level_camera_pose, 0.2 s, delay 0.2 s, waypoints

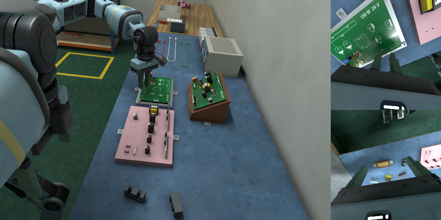R -168 324 274, 0 100 0, 5 0 100, 110. L -44 502 863, 0 100 0, -71 0 -71, 22. Base. Camera 545, 6 59 81, 100 -9 0
R458581318500600500505500600110 L489626466500600500429500429022 B500500500

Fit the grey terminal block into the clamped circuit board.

L486625436499600500403499477022 B500499500
